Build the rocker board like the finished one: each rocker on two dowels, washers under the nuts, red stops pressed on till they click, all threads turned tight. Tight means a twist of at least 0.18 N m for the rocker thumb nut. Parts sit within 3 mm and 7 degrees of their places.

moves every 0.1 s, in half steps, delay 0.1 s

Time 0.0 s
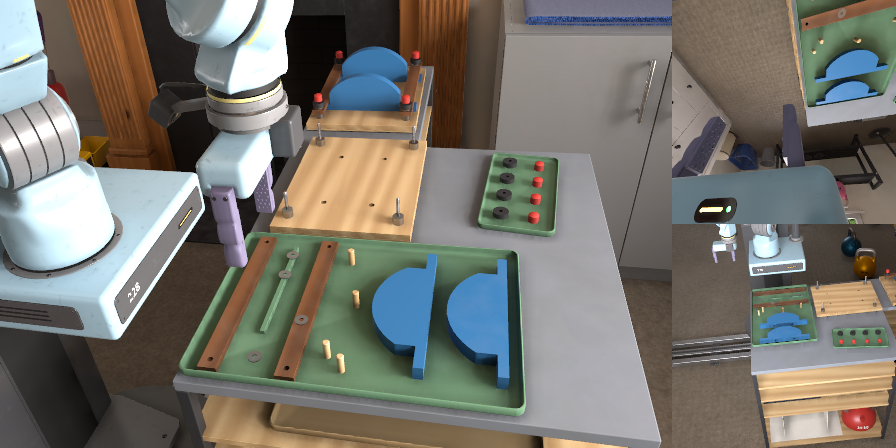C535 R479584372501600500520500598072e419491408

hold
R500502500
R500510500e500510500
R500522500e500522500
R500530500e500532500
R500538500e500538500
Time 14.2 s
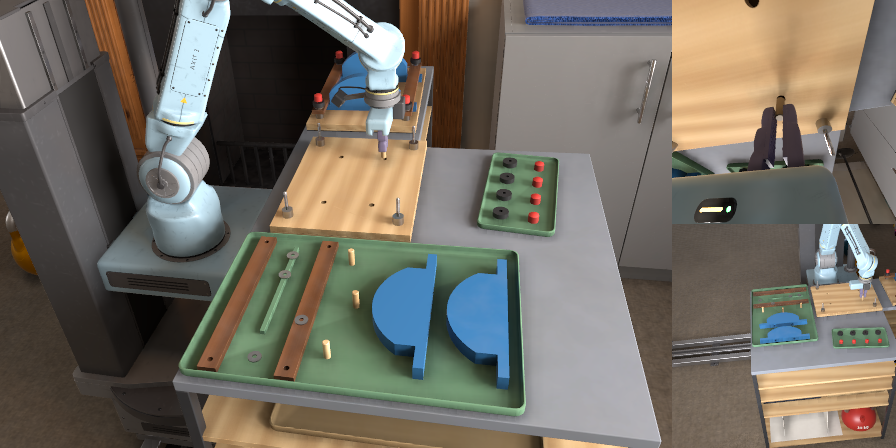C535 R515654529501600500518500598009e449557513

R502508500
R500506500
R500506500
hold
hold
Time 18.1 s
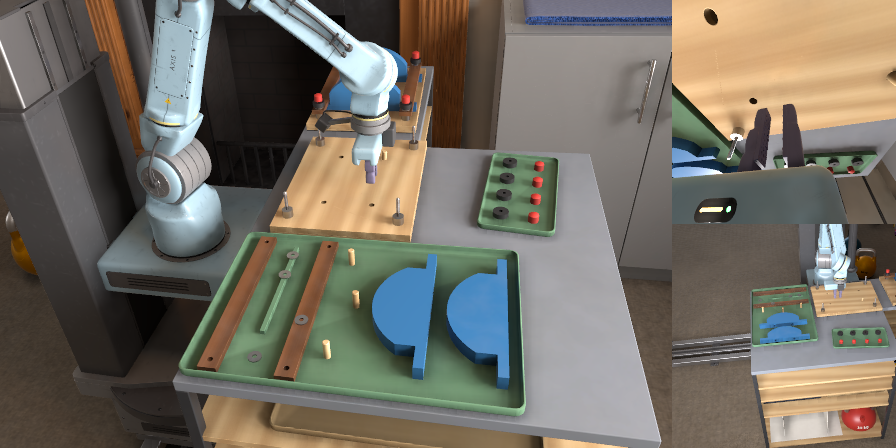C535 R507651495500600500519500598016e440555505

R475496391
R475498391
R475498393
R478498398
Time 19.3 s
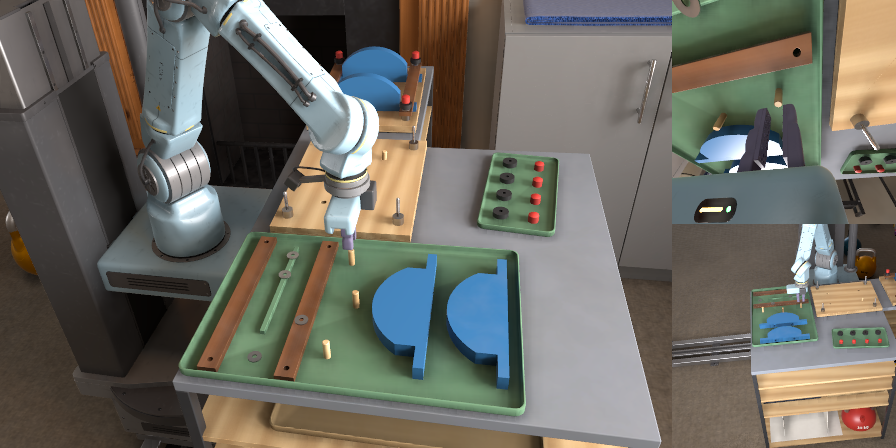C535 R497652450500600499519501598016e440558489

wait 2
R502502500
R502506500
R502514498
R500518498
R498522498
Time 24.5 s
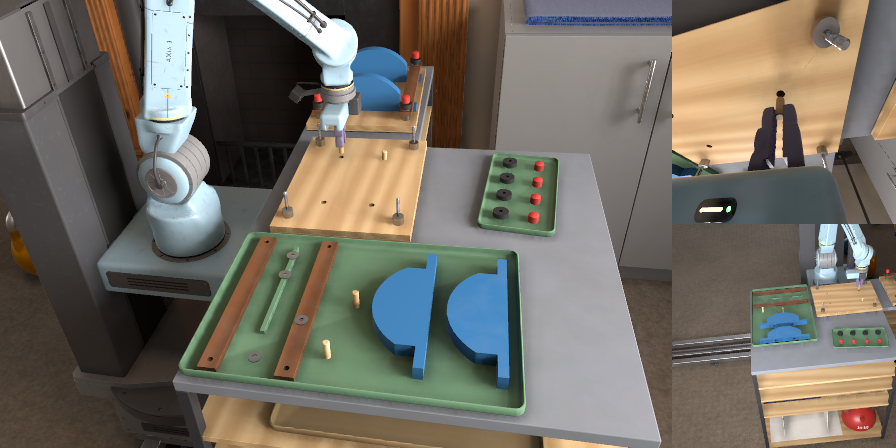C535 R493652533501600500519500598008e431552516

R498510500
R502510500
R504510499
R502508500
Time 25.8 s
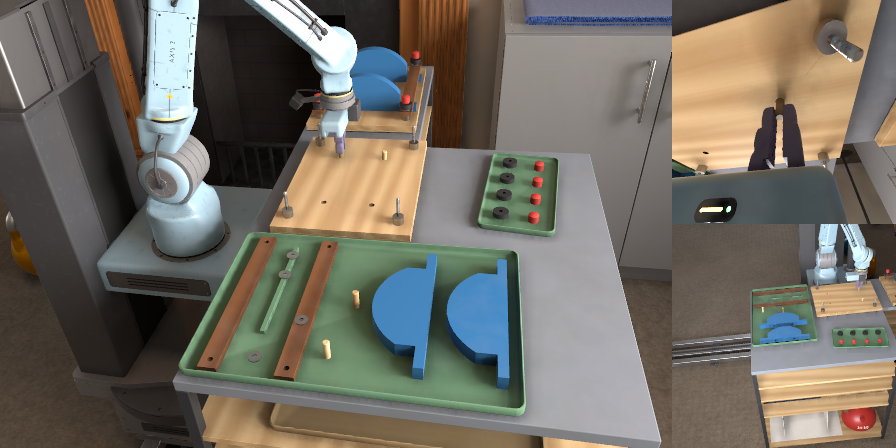C535 R493656534502600500519500598009e433552516

R498502498500500500500
R498498498
R500486500
R500474500
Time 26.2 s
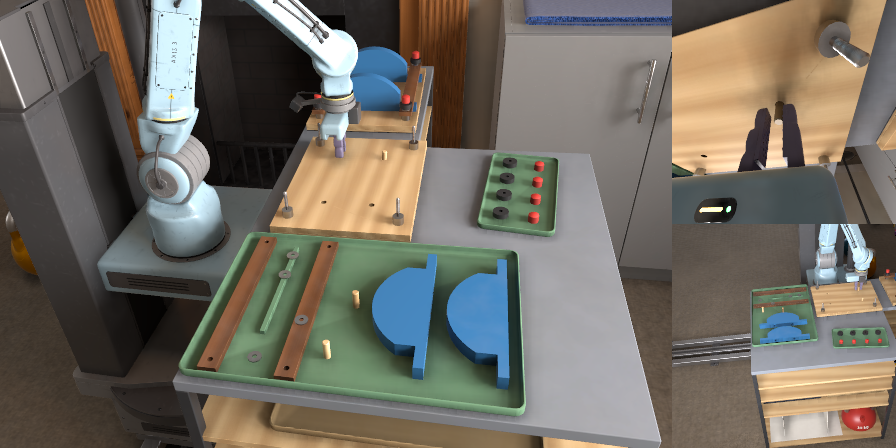C535 R493657534501600500519500598016e434553515

R500474500
R500482498
R497490492
R494498483
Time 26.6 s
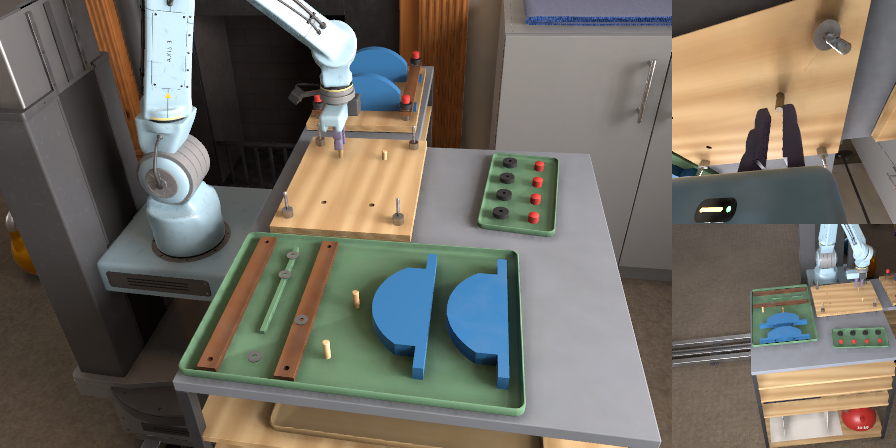C535 R493652533501600500519500598016e430552516

R496510487
R499520496
R500524500
R498528500500500502500
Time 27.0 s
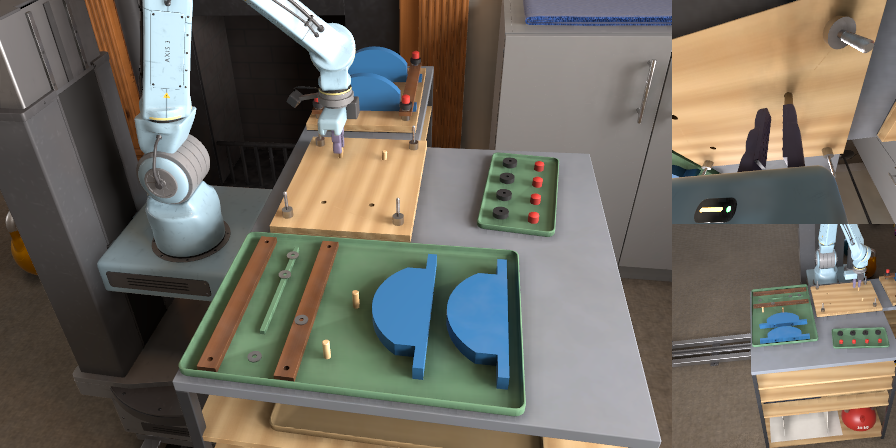C535 R493653531501600500519500598016e430552515

R500530500
R500530500
hold
hold
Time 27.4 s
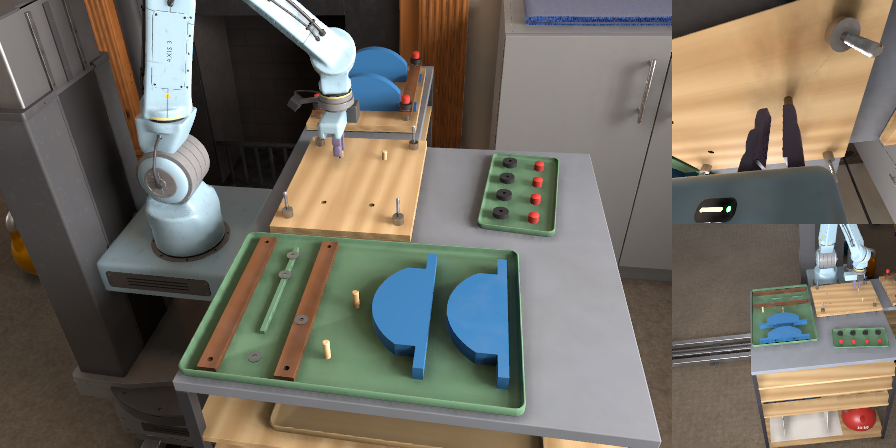C535 R493655531501600500519500598016e432552515

R498506498
R499490496
R501482482
R503482464
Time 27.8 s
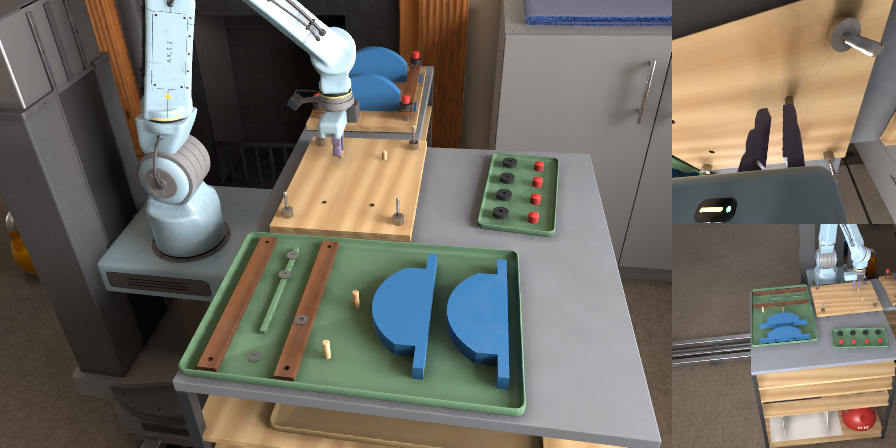C535 R492654531500600500519500598016e431552515

R505490436
R507494412
R506498400
R505498398
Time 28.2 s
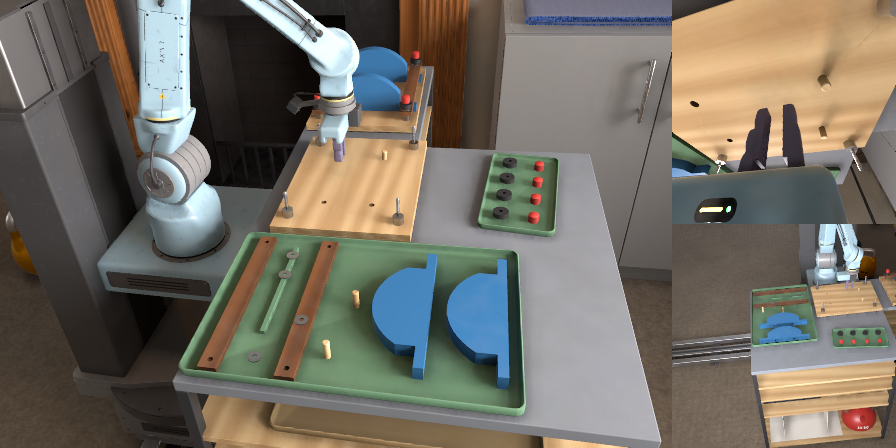C535 R493652518500600500519500598016e429551513

R507498396
R507496396
R507498396
R507498396
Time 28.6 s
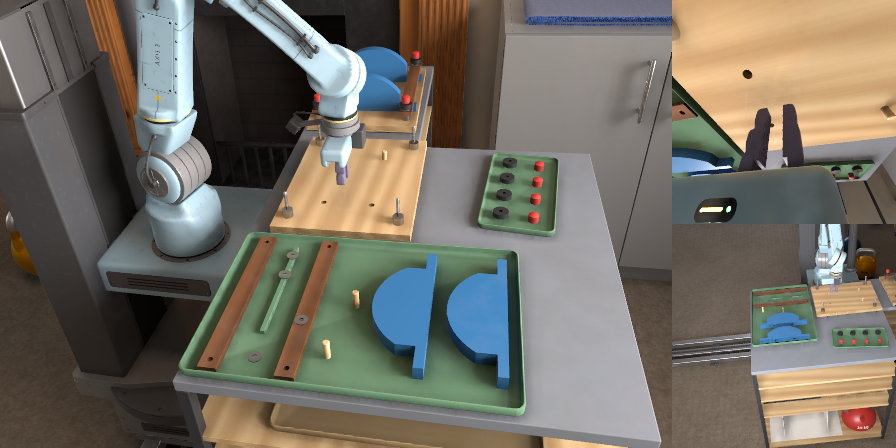C535 R495651495500600500519500598016e430552508

R507498394
R505498396e519510454
R507498398
R507498396
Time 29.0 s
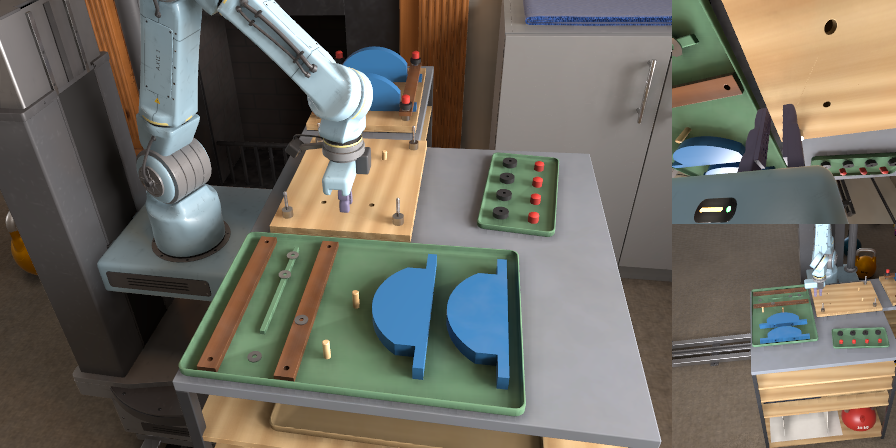C535 R496651472500600500519500598016e435554500

R507498396
R505496396
R507498396
R507498398
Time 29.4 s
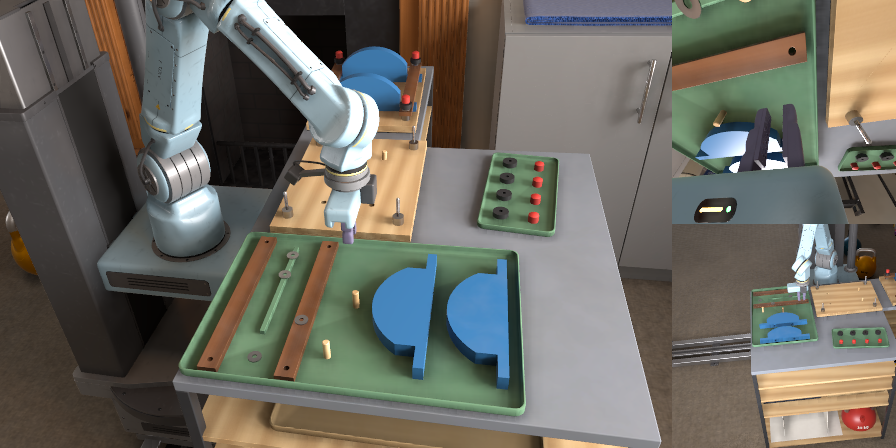C535 R498650448500600500519500598016e440558489

R505498406
R505500422
R503510448
R502516472
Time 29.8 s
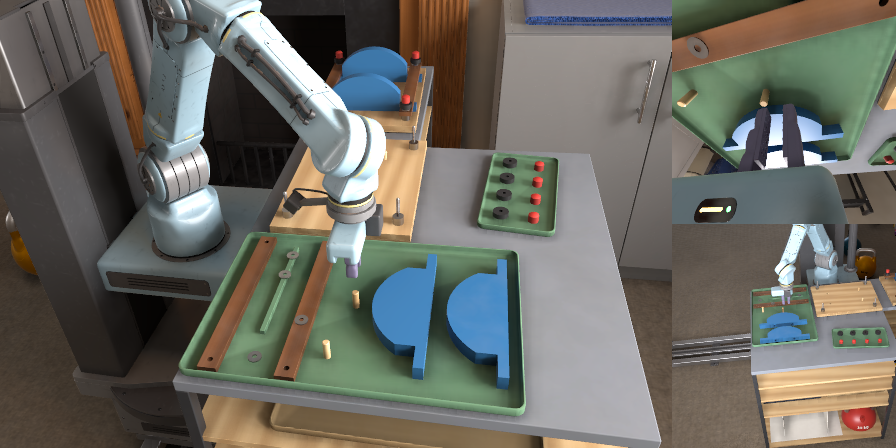C535 R499649428500600500519500598016e444563478

R501512490
hold
hold
hold
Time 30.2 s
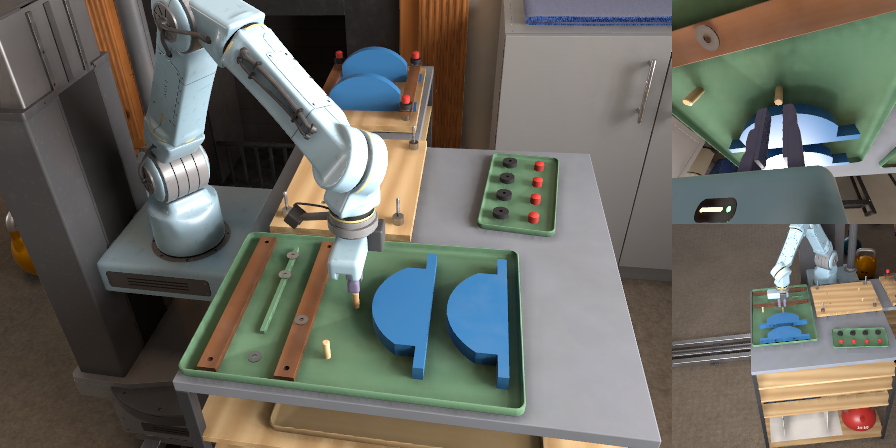C535 R499652424500600499519501598016e446565475

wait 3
R500502502
R498506502
R498514502
R498520500
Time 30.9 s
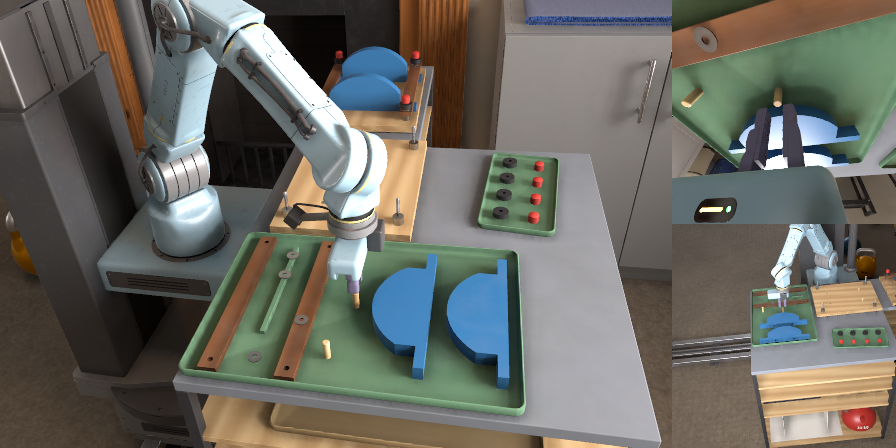C535 R499653425500600499519501598016e446565475

R500524498
R500524498
R500516498
R498506498
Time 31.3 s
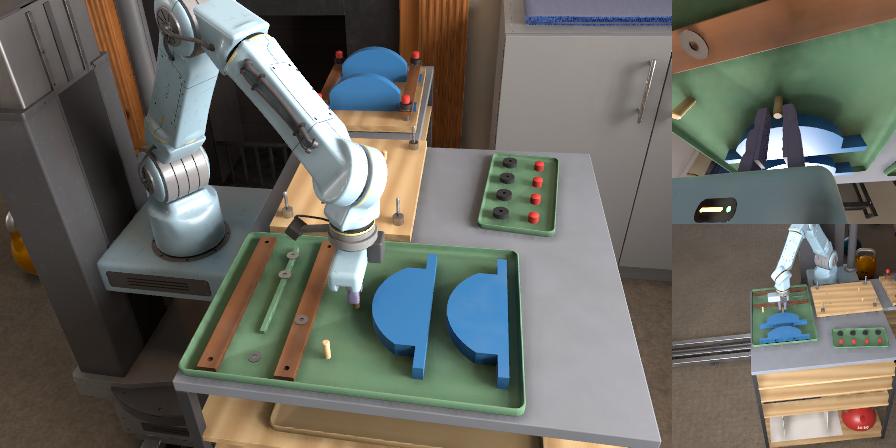C535 R499658424500600499519501598016e447566473

hold
hold
R500500500500500500485
hold
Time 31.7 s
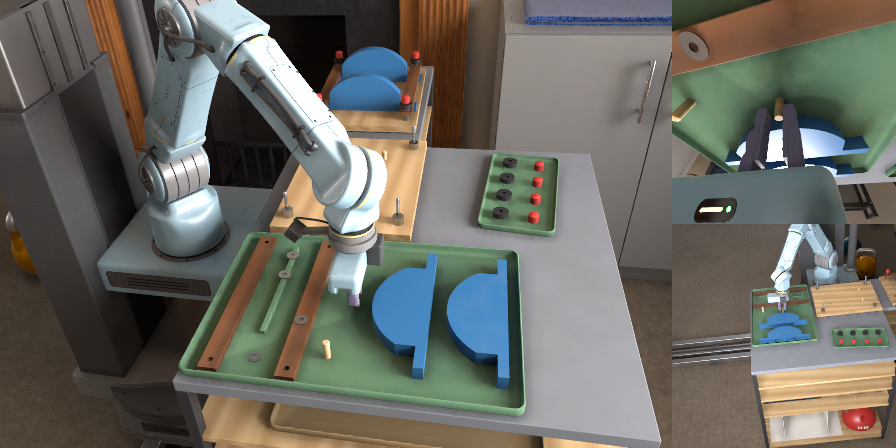C535 R499658424500600499519501598015e447567473

hold
hold
hold
hold
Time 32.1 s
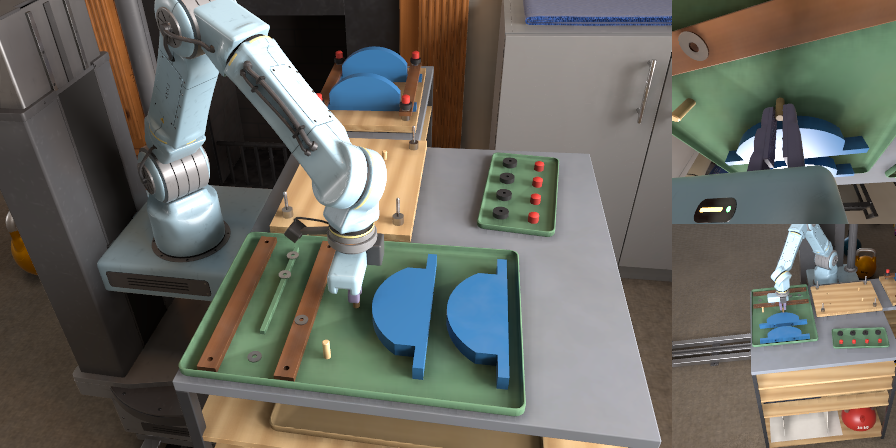C535 R499658424500600499519501598009e447567473

hold
hold
R502484502
R503472507
R504474527
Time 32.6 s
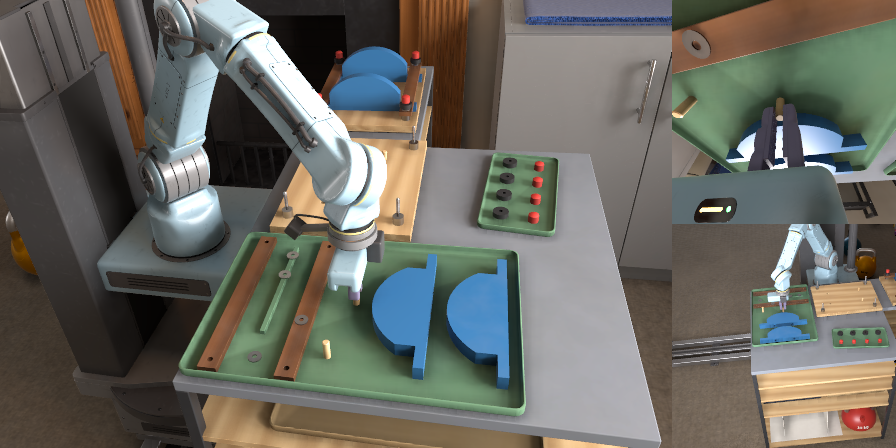C535 R499656425500600499519501598008e447566473

R507486549
R511490576
R515494595
R518492604
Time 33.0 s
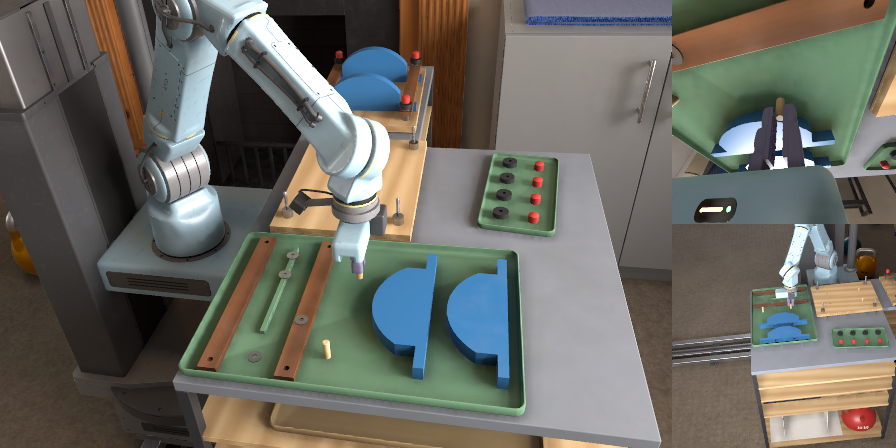C535 R501652437501600499519501598008e445562480

R518492604
R516492603
R516492603
R516492603
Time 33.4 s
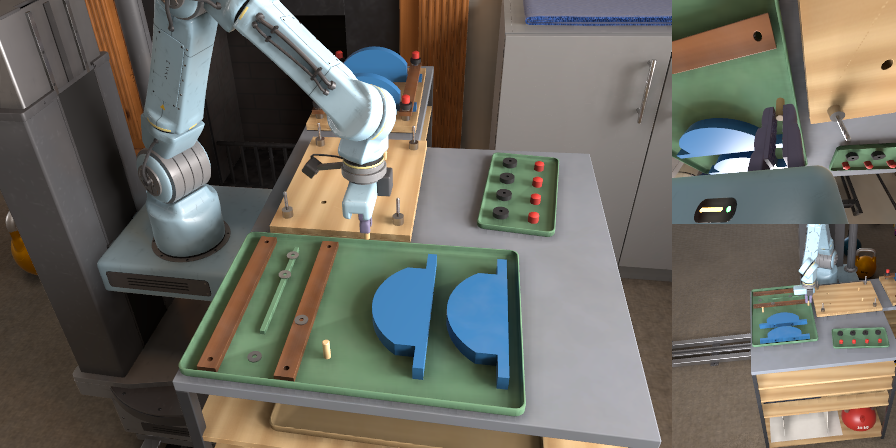C535 R504651460501600499519501598008e443558492

R516494603
R515494593
R513496579
R509504552
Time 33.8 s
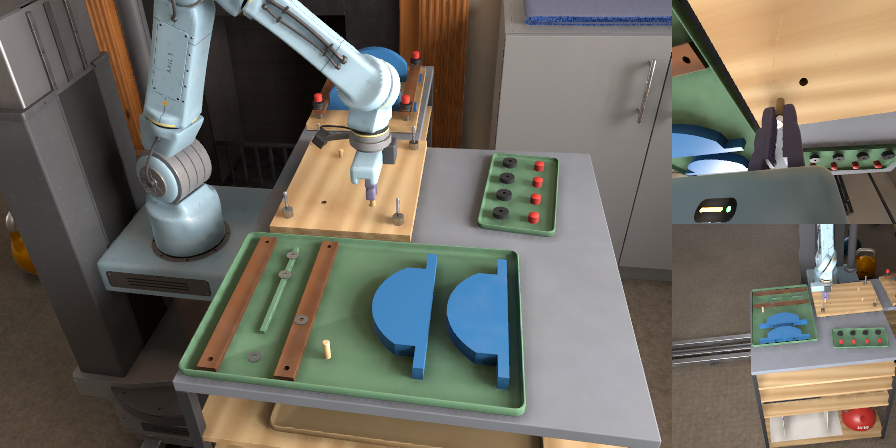C535 R508649482501600499519501598008e441556500

R504514529
R501512510
R502504502
hold
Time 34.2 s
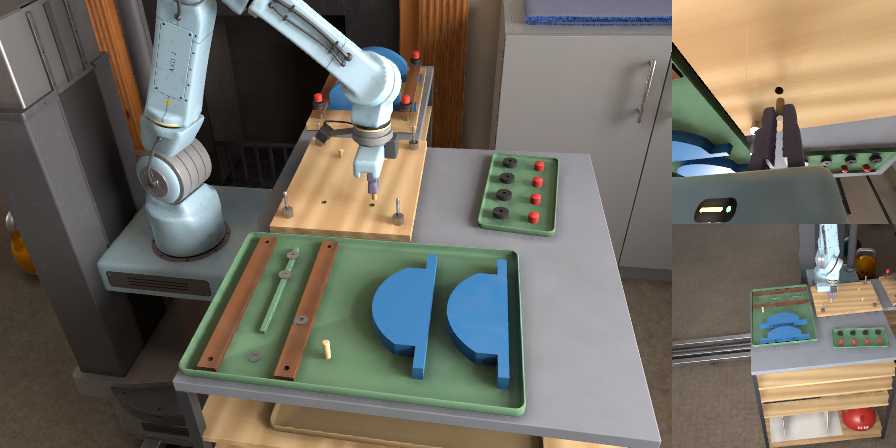C535 R508651487500600499519500598008e442556502

R500500500
hold
hold
hold
R496502499
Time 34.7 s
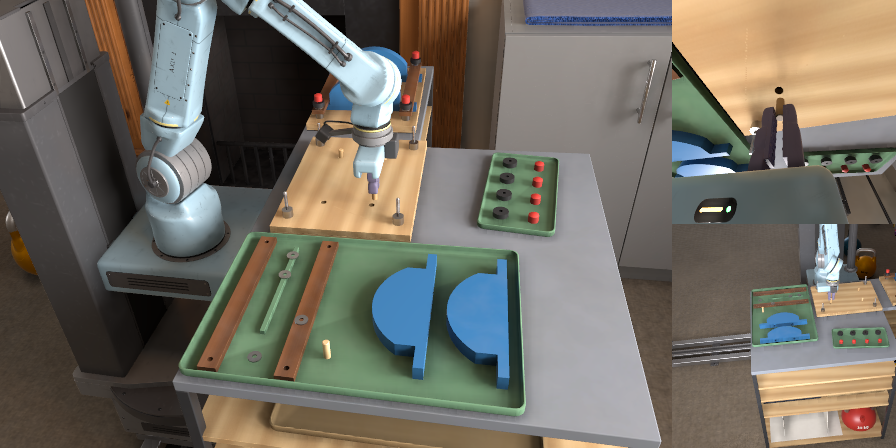C535 R508651487501600500519500598008e442556502

R492502501
R492504501
R494508501
R496512499
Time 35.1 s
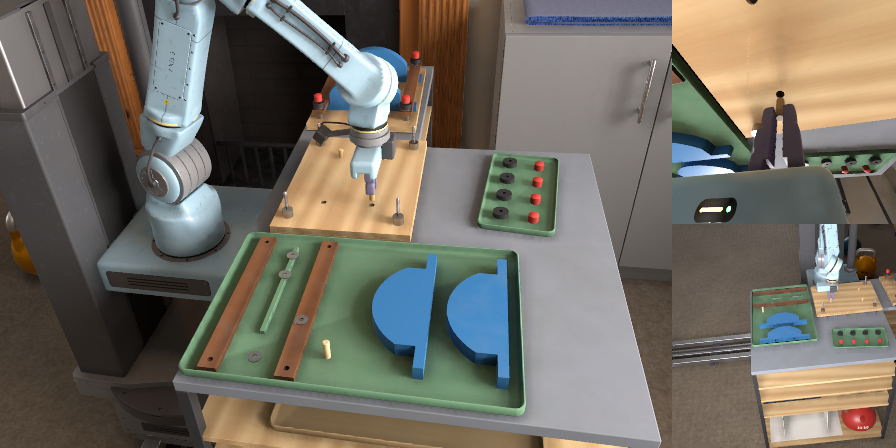C535 R507652488501600499519500598008e441555503

R498512500
R500510500
R502508500
R502508500
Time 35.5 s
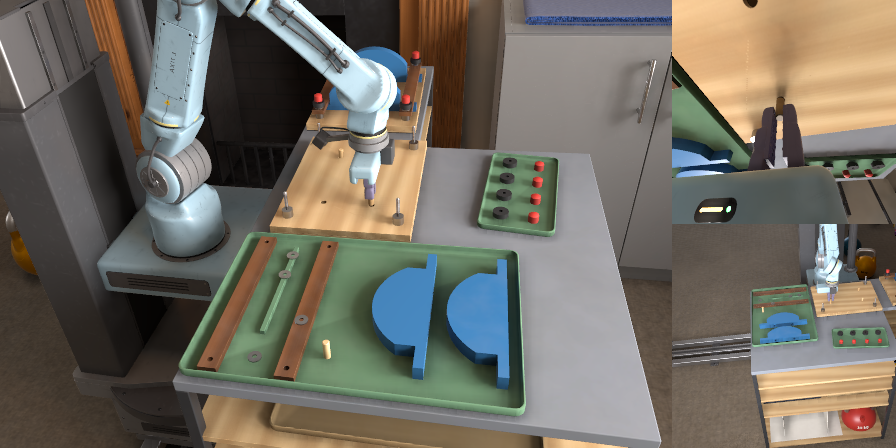C535 R507654488501600500519500598008e442556502

R500508500
hold
hold
hold
R500508500
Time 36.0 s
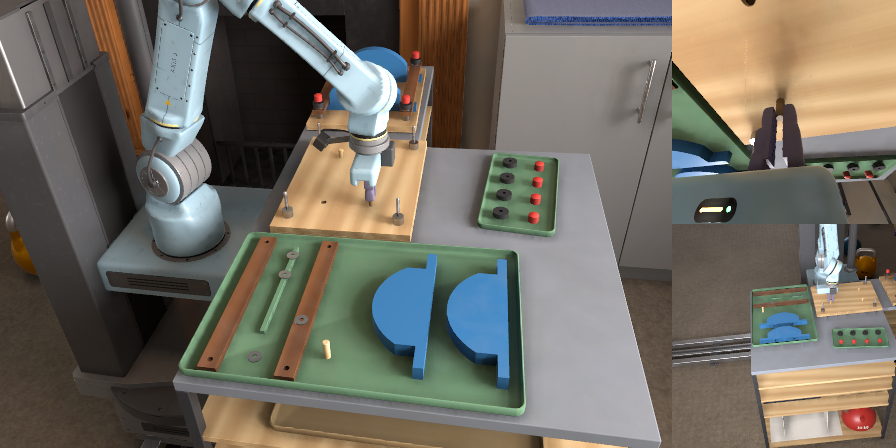C535 R507655488501600499519500598008e443556502

R500514500
hold
R500510500500500500510
R500508500500500500507
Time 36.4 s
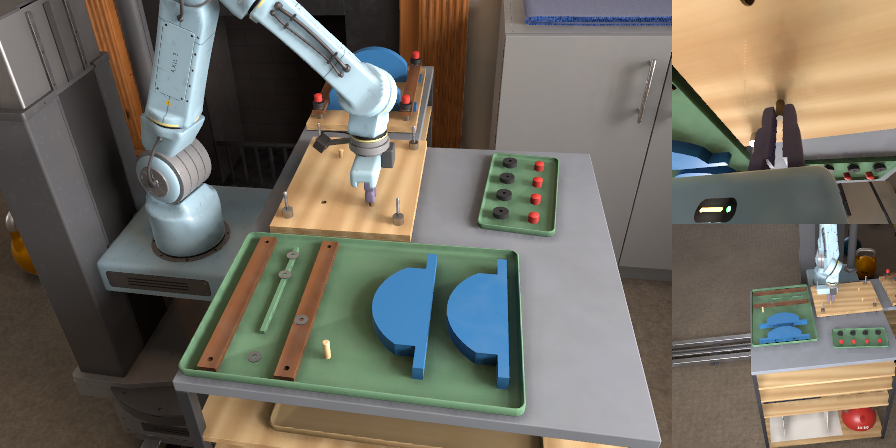C535 R507656488501600499519501598008e443556502

hold
hold
hold
R500488500
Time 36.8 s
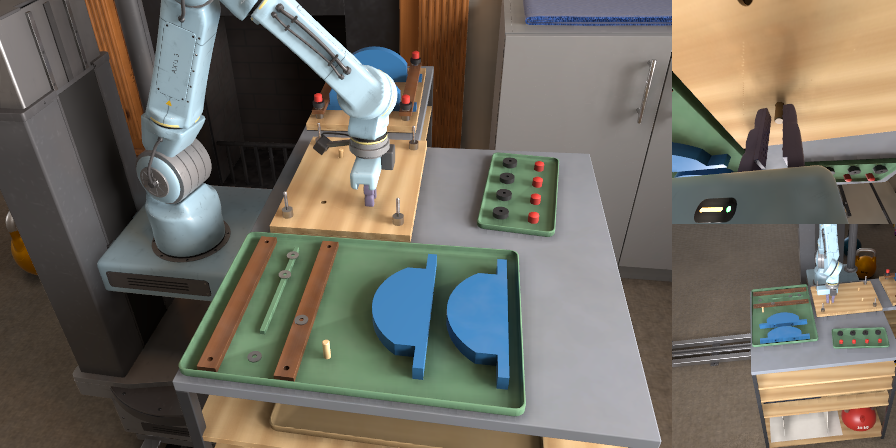C535 R507657488501600499519500598016e444556502

R500476500
R500474500
R500480498
R497488492
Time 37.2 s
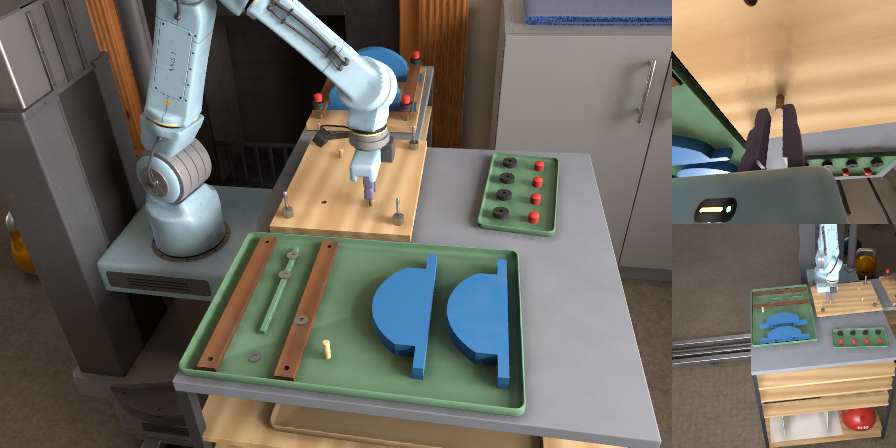C535 R507653488501600499519501598016e442555502

R496498483
R498512488
R499522496
R500524498
